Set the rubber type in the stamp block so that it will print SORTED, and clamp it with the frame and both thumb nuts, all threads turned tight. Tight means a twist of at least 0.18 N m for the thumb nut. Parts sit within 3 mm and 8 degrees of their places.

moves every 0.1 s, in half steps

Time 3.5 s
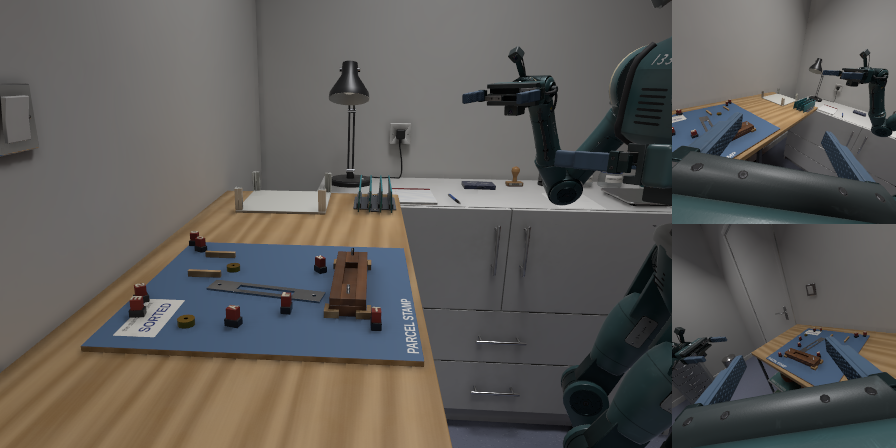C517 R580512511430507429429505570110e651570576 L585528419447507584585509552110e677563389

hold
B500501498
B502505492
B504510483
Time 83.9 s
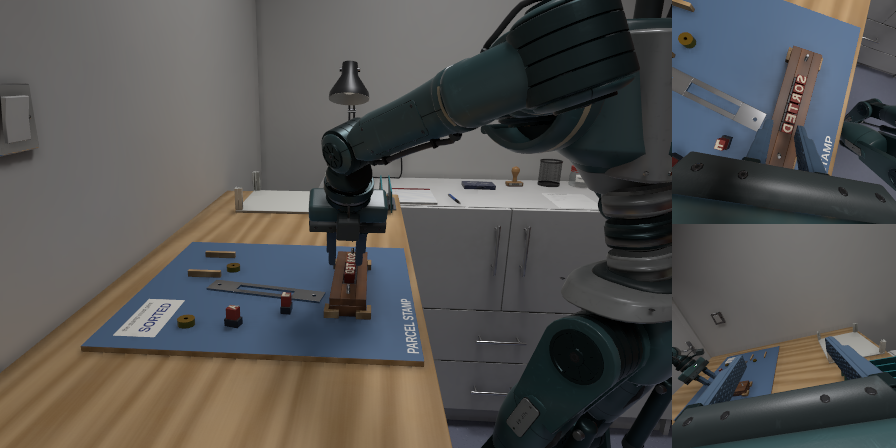C517 R571512537400507498498505600110e668570533 L505573438497590543600502503035e550496358

L473494506484470505500
L473496506483468507506
L474496504483468507500e465496512
L474494504485468508506e468506509
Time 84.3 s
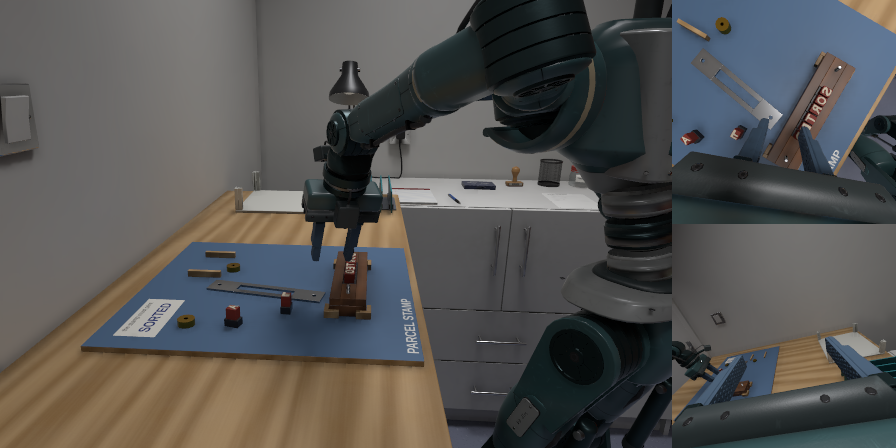C517 R571512537400507498498505600110e668570533 L499571439483594528596509526046e542493361

L472494504486466510500e464508514
L474496504486466510505e460508515
L473496506488466511500e457512516
L471496506489468513504
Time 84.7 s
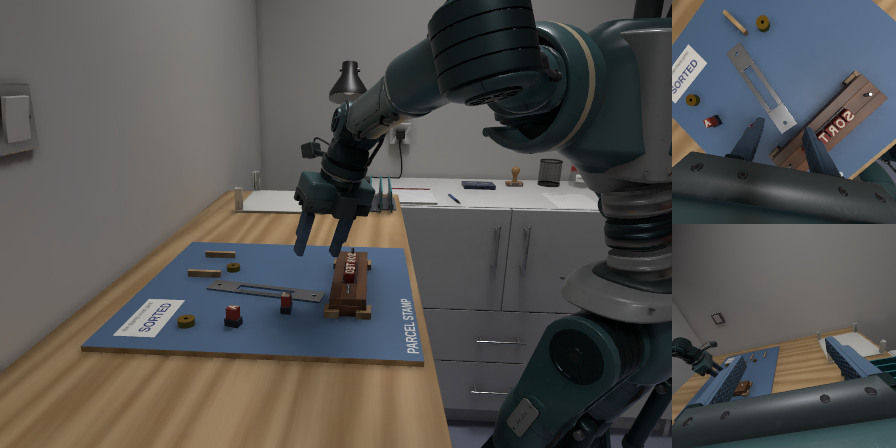C517 R571512537400507498498505600110e668570533 L493570440470594514585521548057e533495364

L472498504492468512500
L472498504497466510500
L469500505505466506500
L467504506512466502500
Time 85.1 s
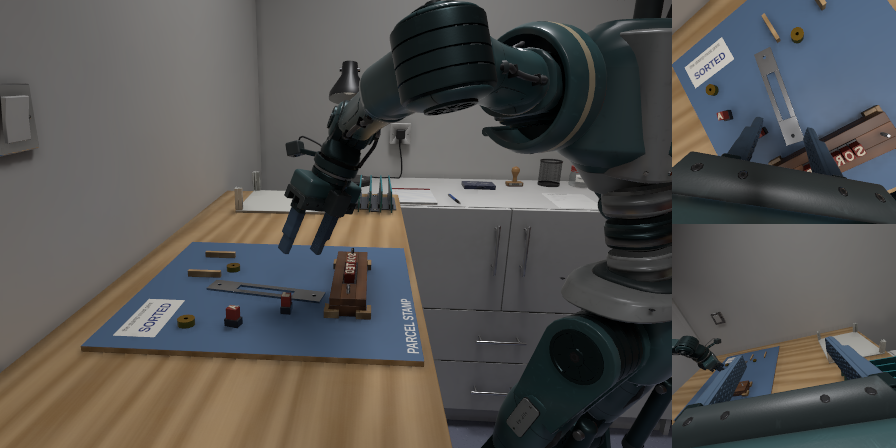C517 R571512537400507498498505600110e668570533 L487570441462592505571526566057e526497369

L467508504515468498500
L467508504516468497500
L467506506516468497500e491520503
L467506506515468498500e491516503
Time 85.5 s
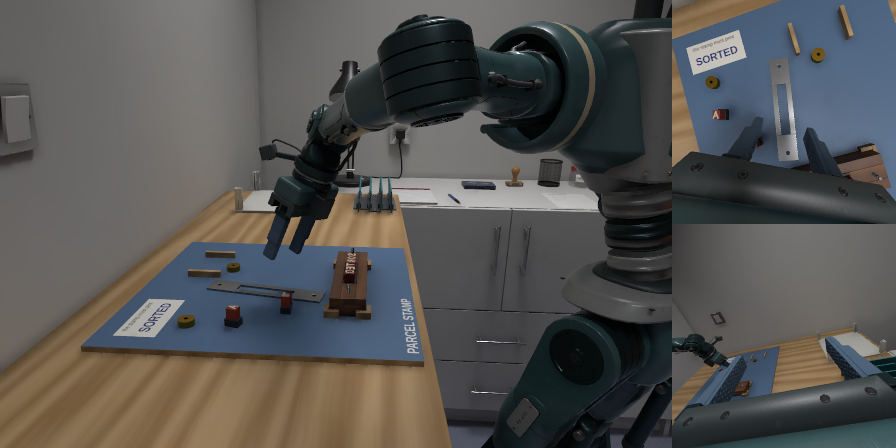C517 R571512537400507498498505600110e668570533 L478572443462592507550514585057e523500370

L467506506518466497500e489510507
L467508506516468497500
L471512506513472498500
L478516504511478497500
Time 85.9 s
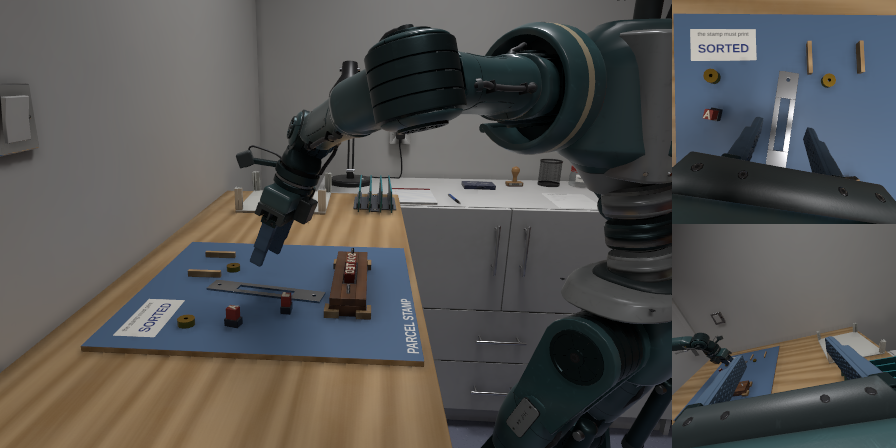C517 R571512537400507498498505600110e668570533 L472574444463592509531504595057e520502372

L487518502507486498500
L494518500
L498510499
hold
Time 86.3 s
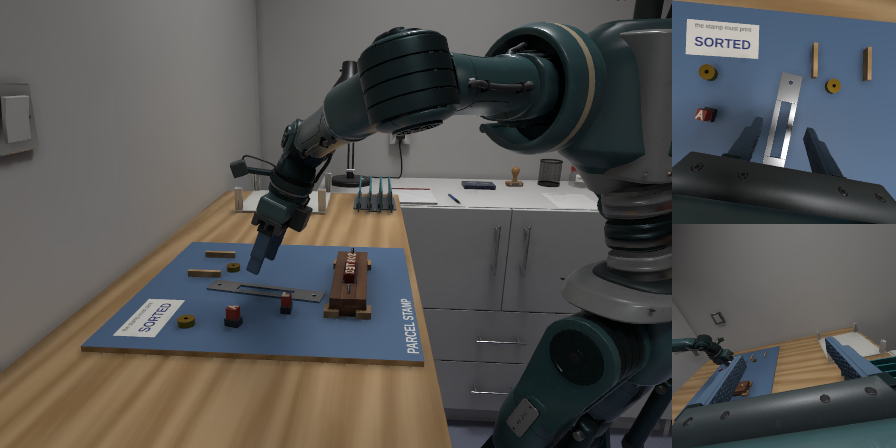C517 R571512537400507498498505600110e668570533 L470577444463593509525501597057e519502373

hold
L500506500
L500514500500500500494
L500522500
L500528500
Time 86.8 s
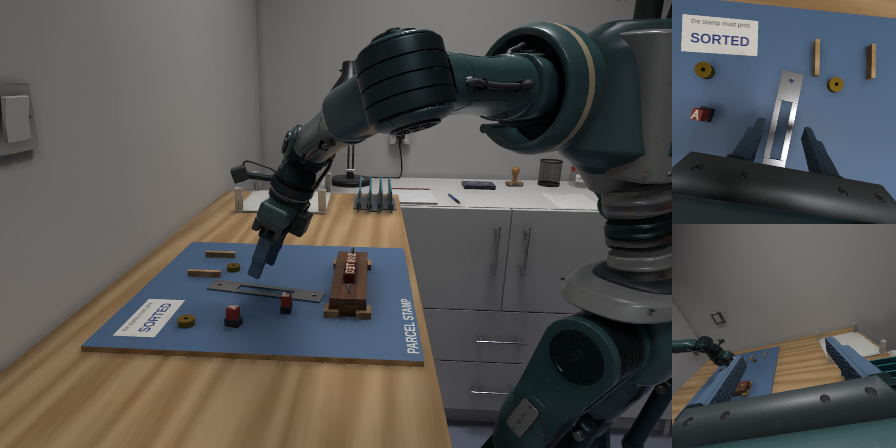C517 R571512537400507498498505600110e668570533 L470580444463593509525501597051e518502374

L500532500
L500532500
L500526500
L500520500
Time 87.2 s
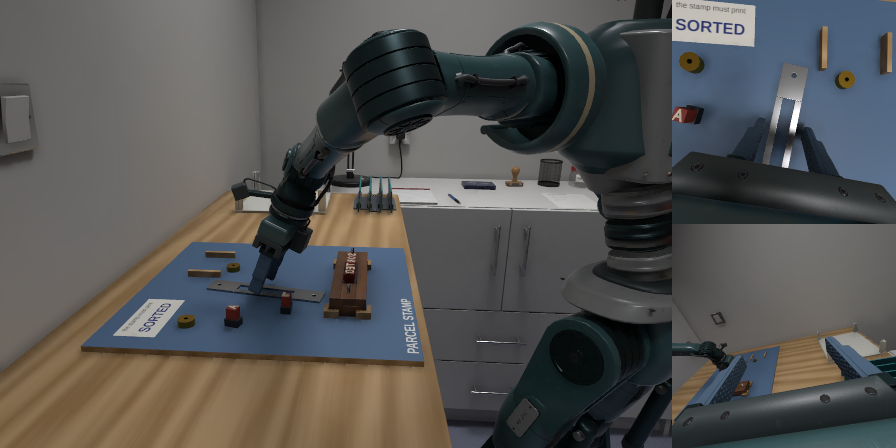C517 R571512537400507498498505600110e668570533 L470586444463593509526501597051e515503376

L500512500502500501500
L500506500
hold
hold
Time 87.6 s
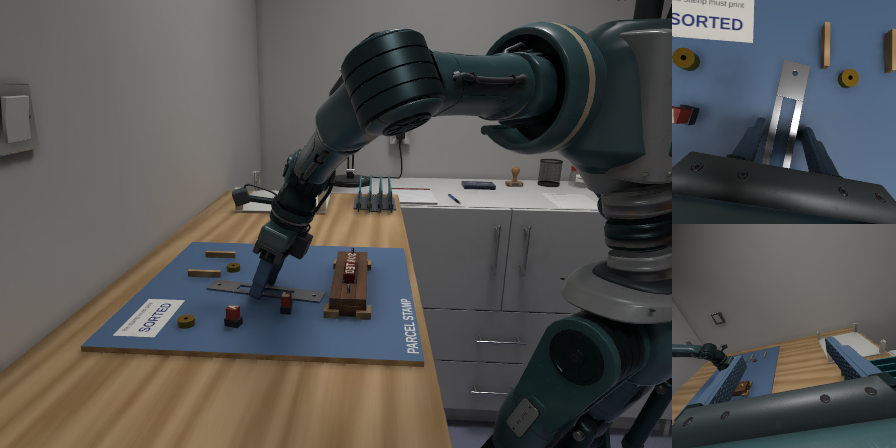C517 R571512537400507498498505600110e668570533 L470588444463592510526500597051e515503377

L500502500500500500478
hold
hold
hold
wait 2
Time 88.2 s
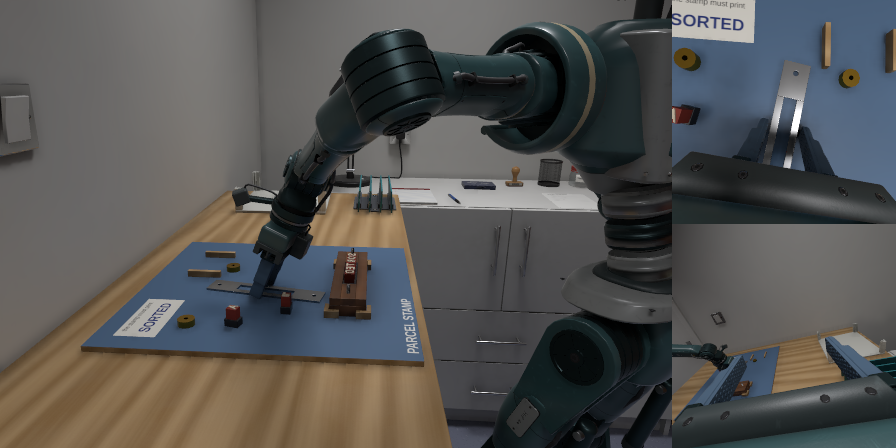C517 R571512537400507498498505600110e668570533 L470588444463592510525500597039e515503377

L499502502500500500500
hold
hold
L500502500500500500491
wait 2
L500490500
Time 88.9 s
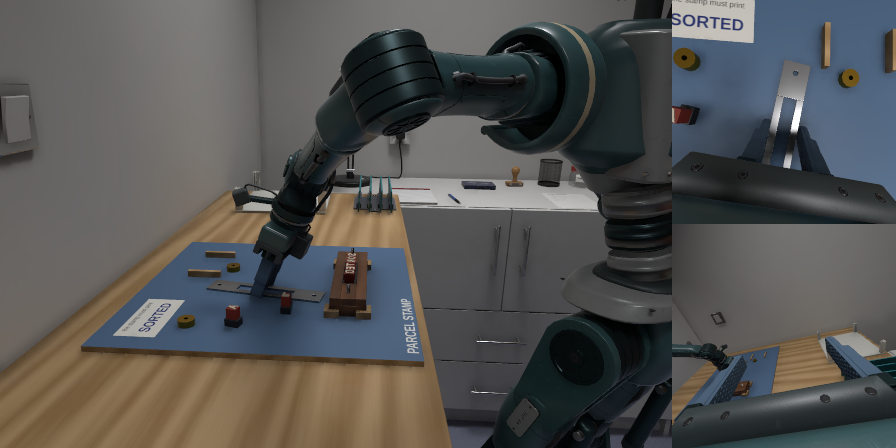C517 R571512537400507498498505600110e668570533 L470588444463592510526500597037e515503377

L500476500e509504492
L499458502e517504485
L502446501
L504444499500502500500
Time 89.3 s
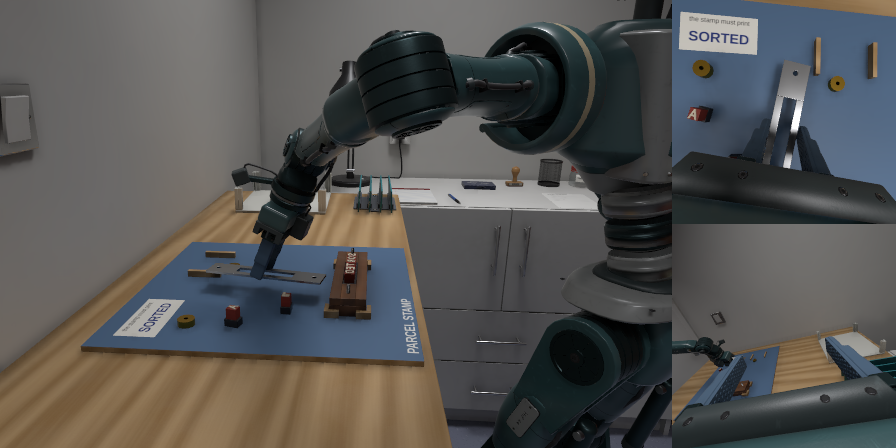C517 R571512537400507498498505600110e668570533 L471579444463592510526500597037e518503374

L506450502499508497500
L516466503497518497500
L526480504497528497500
L530486505497532495500
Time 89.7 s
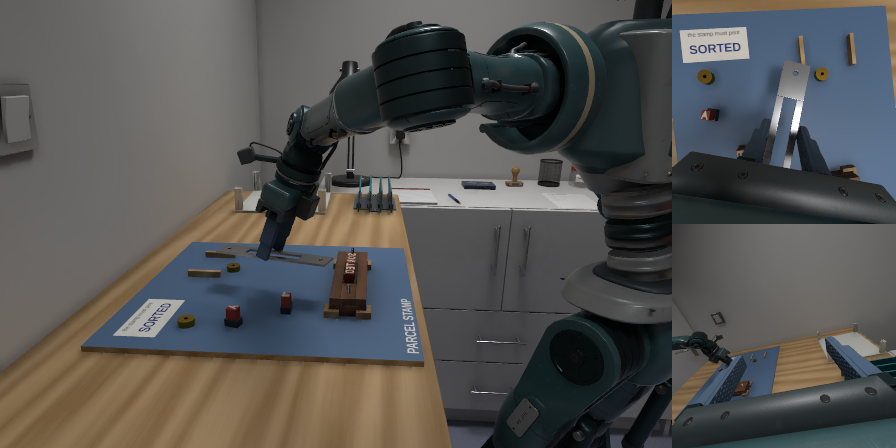C517 R571512537400507498498505600110e668570533 L475572445467593513541502591037e522502371

L534490506495534494500
L534492506497536495500
L534492504497536495500e516500490
L534490504499536496500e518504489
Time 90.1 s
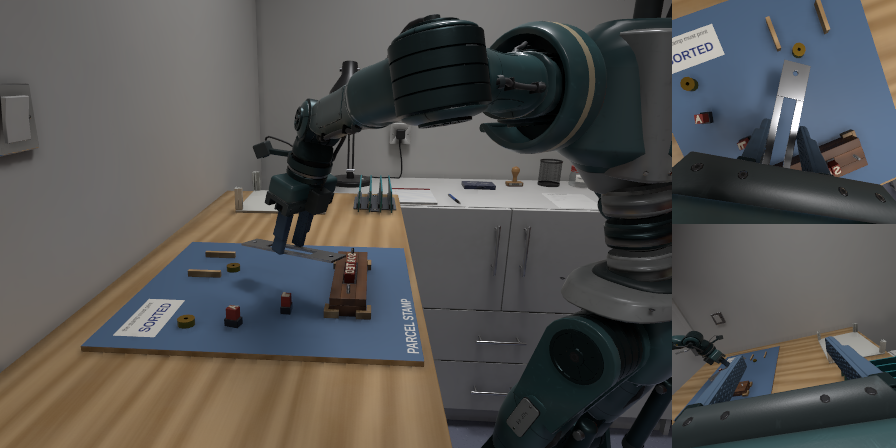C517 R571512537400507498498505600110e668570533 L482570446475595519564502577037e525500369

L534492506499536497500
L534494504499536497500
L534494504501538498500
L534498506503536499500
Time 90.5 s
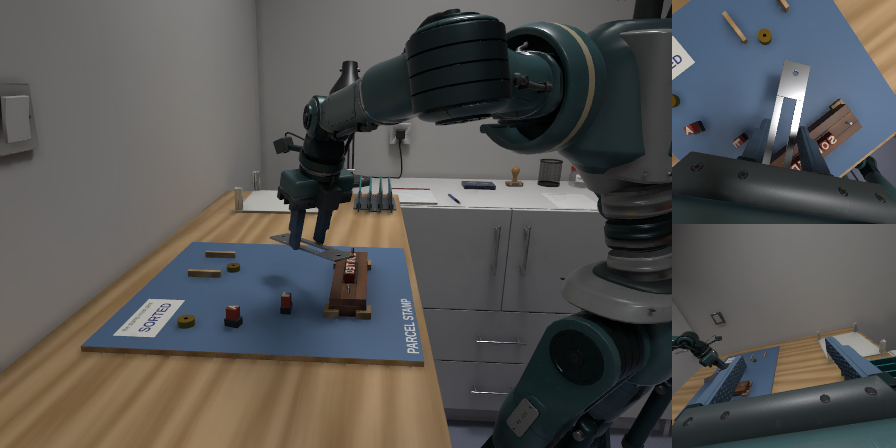C517 R571512537400507498498505600110e668570533 L490569447483595525583501556037e529500366

L534502506503536499500
L534504504503536499500
L534504504504536499500
L534506504504536499500e516504490
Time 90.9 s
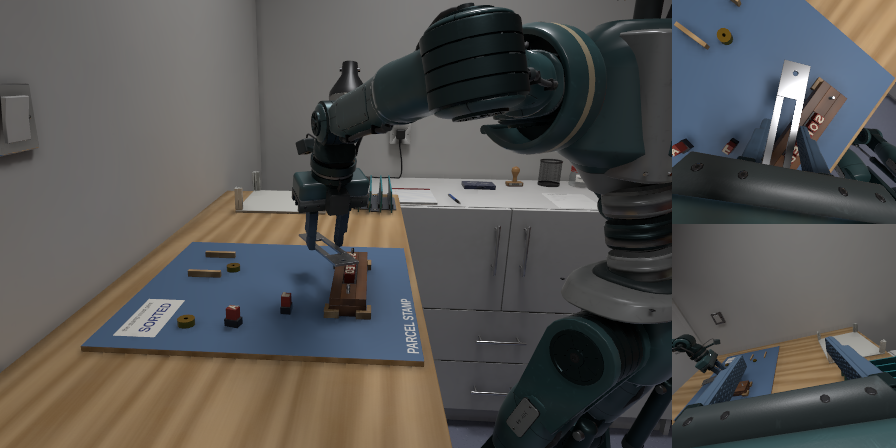C517 R571512537400507498498505600110e668570533 L498570448491595531595499530037e532498365

L534506504504536501500
L534506506506536502500
L532506506506536502500
L530508503506532502500
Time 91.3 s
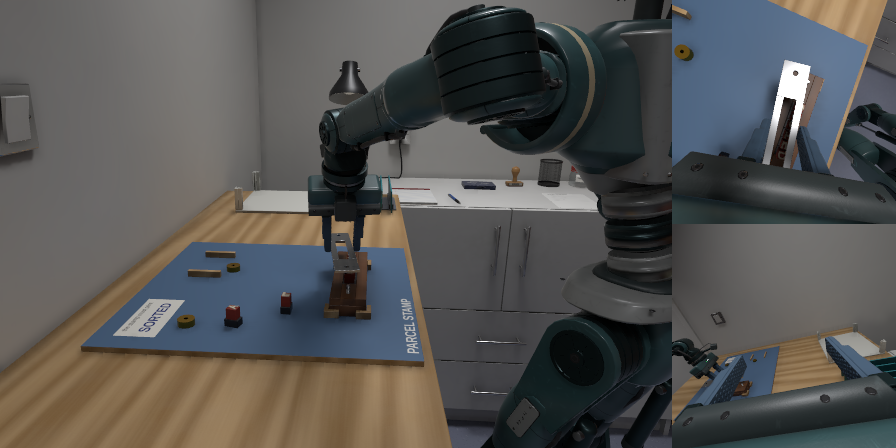C517 R571512537400507498498505600110e668570534 L504571449498594535600499506037e534499364

L526510504506526502500
L516512503504516501500
L506512500
L500506500500502500500
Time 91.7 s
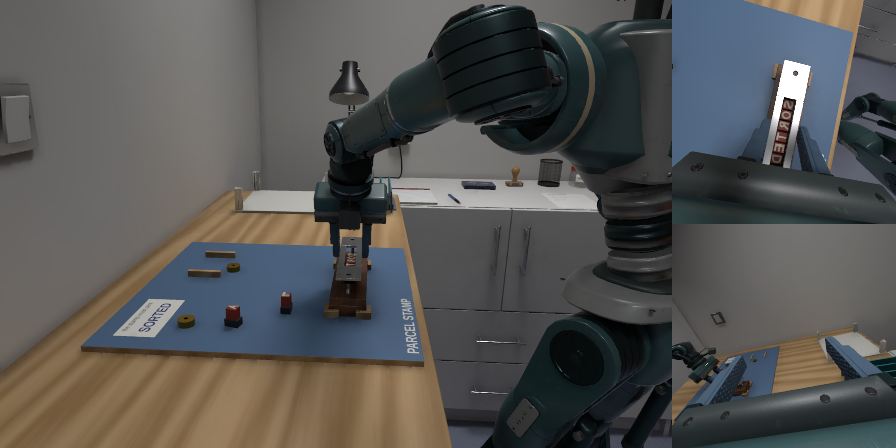C517 R571512537400507498498505600110e668570534 L508574450502593538600500493037e535499363

L500502500
hold
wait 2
L500500500
L502504501
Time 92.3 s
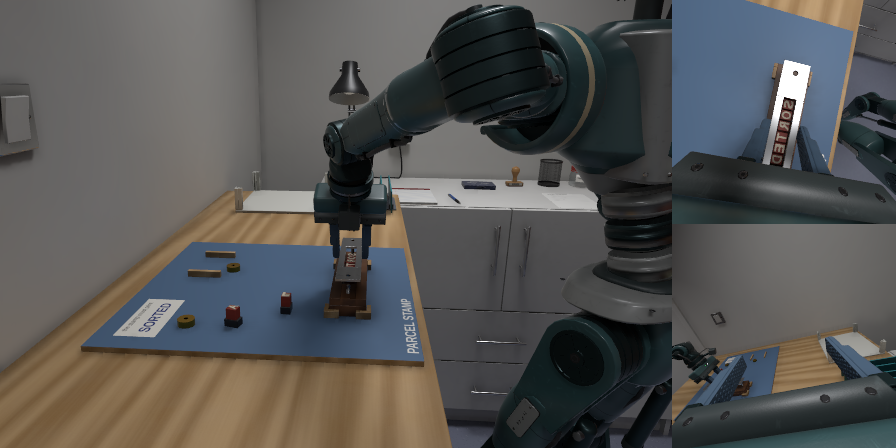C517 R571512537400507498498505600110e668570534 L508574450502593538600500493037e535499363

L502508501
L500510500
L500512500
L500510500e498506499
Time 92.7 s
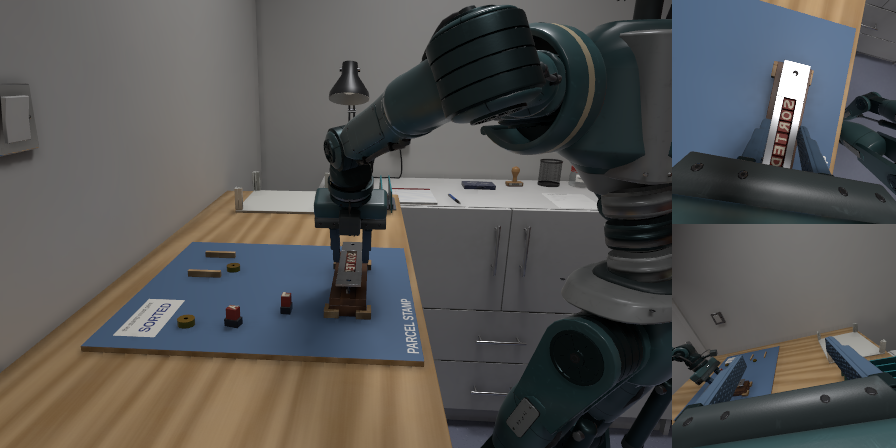C517 R571512537400507498498505600110e668570534 L508577450502593538600500493037e534499364

L500510500e498506499
L500510500e498506499
L500510500e498502499
L500510500
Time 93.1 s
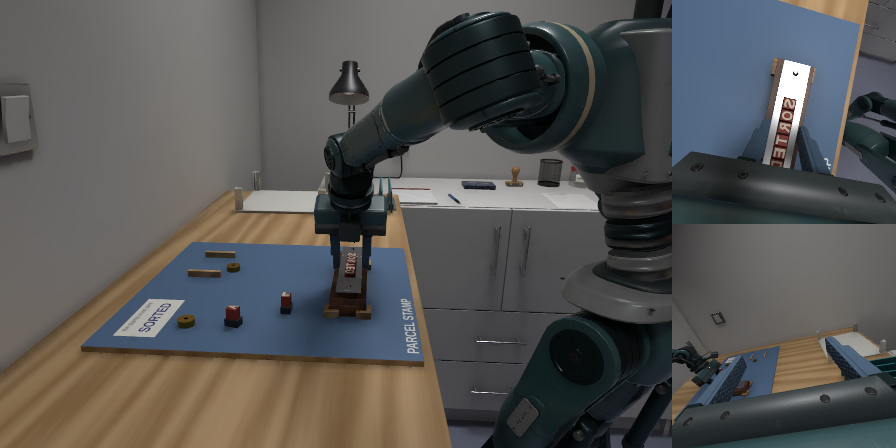C517 R571512537400507498498505600110e668570533 L508579450502593538600500493037e533500364

L500508500
L500506500
L500504500500500500513
hold
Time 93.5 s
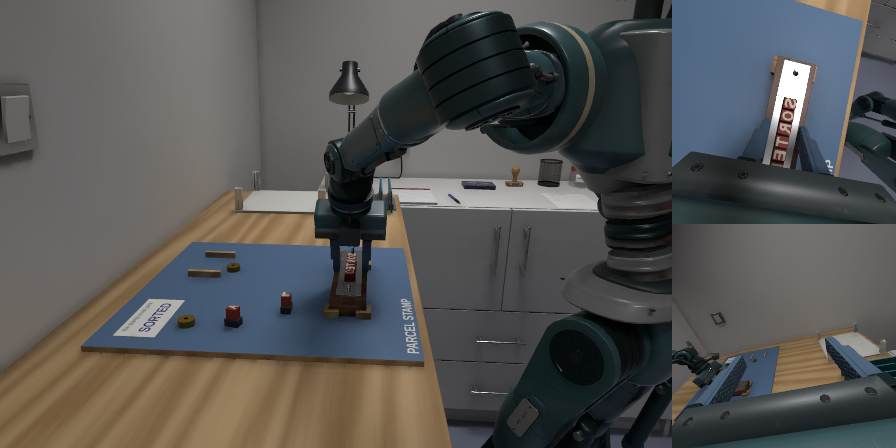C517 R571512537400507498498505600110e668570533 L508581450502593538600500493038e532500365

hold
hold
hold
hold
L500490500
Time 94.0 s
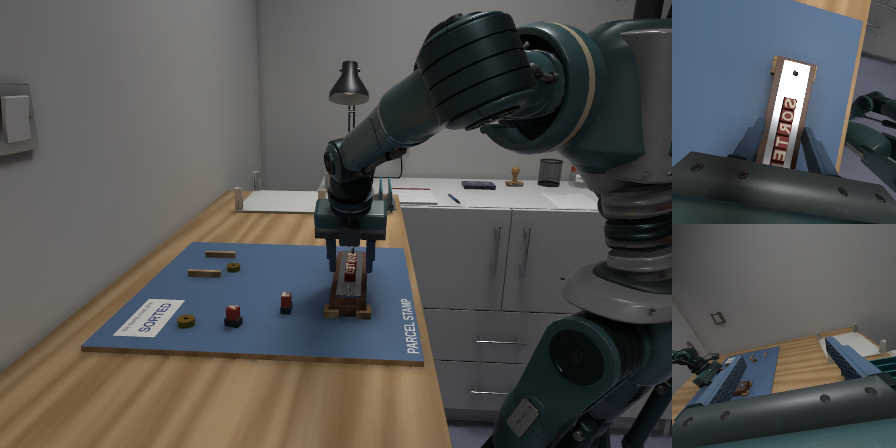C517 R571512537400507498498505600110e668570533 L508581450502593538600500493050e532500365

L499478497
L492470493497496503500
L479466487492490504497
L461474477487482507500
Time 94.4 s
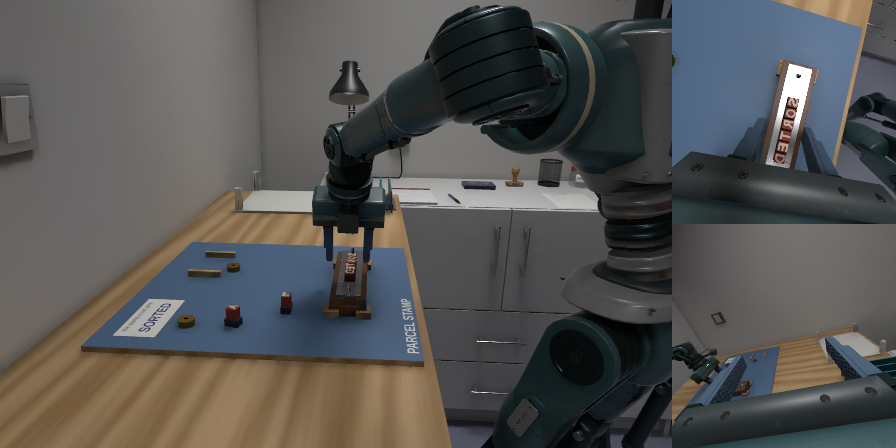C517 R571512537400507498498505600110e668570533 L506575448499593536600502496047e534499363

L444482466482476509500e497498501
L437486461482472511500e495500503
L434486463481470513500e487496507
L437488461483470514500e487494508
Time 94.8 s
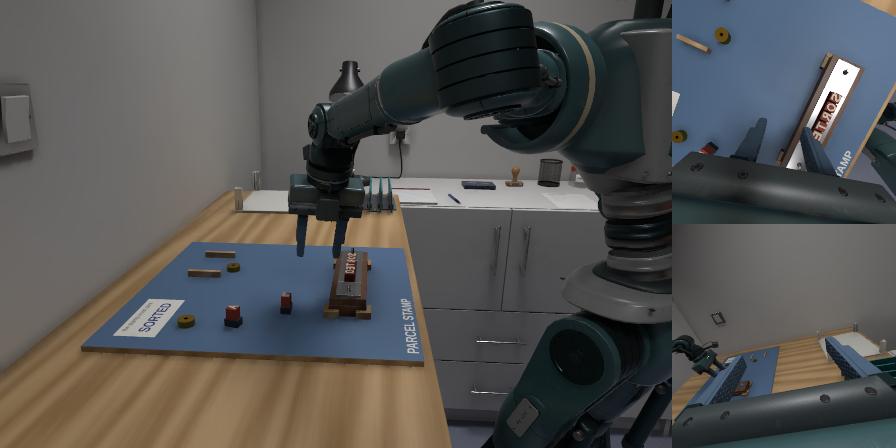C517 R571512537400507498498505600110e668570533 L492571440485597521598511516047e533498364

L437488461484472516497e490496505
L435490461485472514500e485498508
L435494461489470509500e482502509
L431502459494470498500
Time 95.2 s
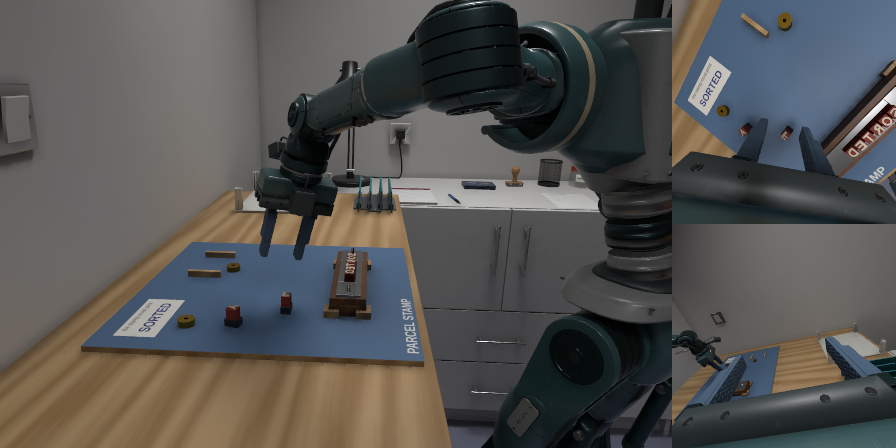C517 R571512537400507498498505600110e668570533 L478569432473596506590523536044e530497366

L429510459500472487500
L427514458502472482500
L427516458502472480500
L428518456501470477500e454516532
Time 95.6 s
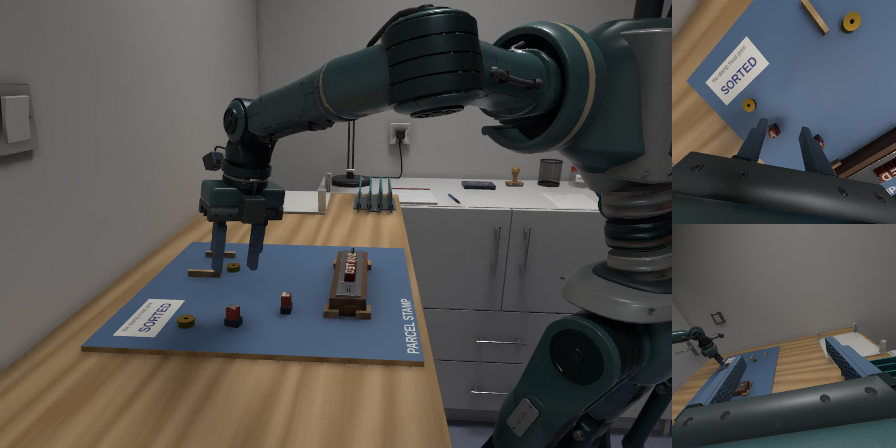C517 R571512537400507498498505600110e668570533 L461572422485599502582511555044e522498371

L431518459500472479500e453522536
L437522466499476483500
L452526472499480489500
L474526483499488496500
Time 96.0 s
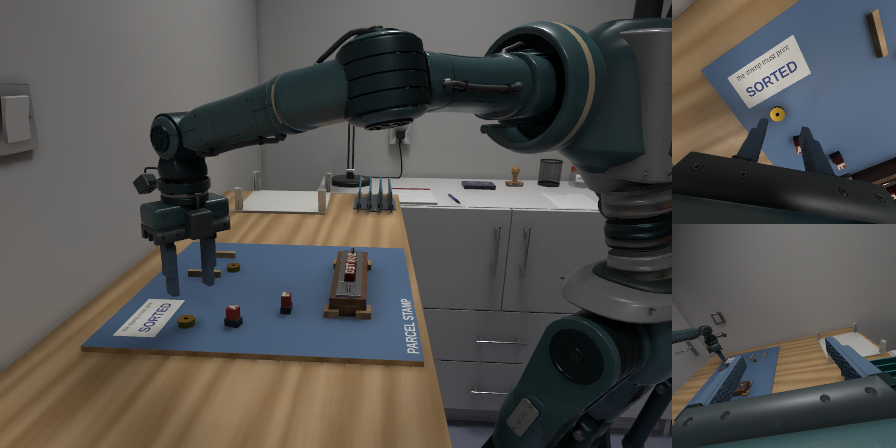C517 R571512537400507498498505600110e668570533 L448577415499600500571501570044e512502379

L490522493499496497500
L499512497
hold
hold
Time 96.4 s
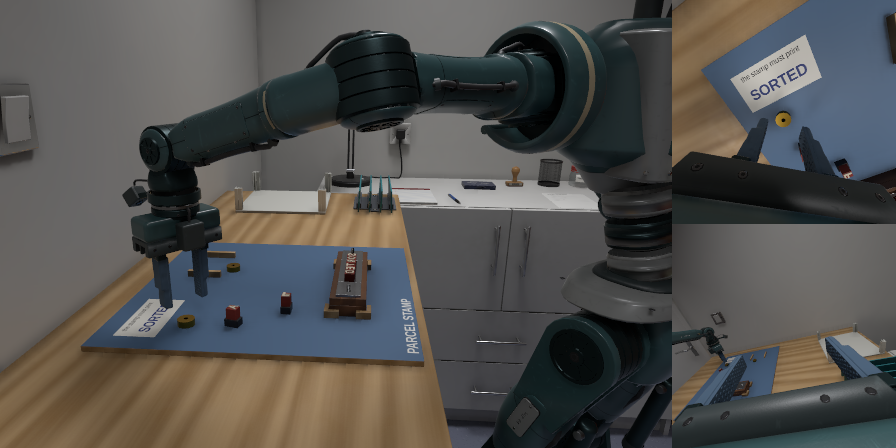C517 R571512537400507498498505600110e668570533 L447580414500600499570501571044e511503381

hold
L500508500499500502497
L500516500499500502494
L501524498500500500500
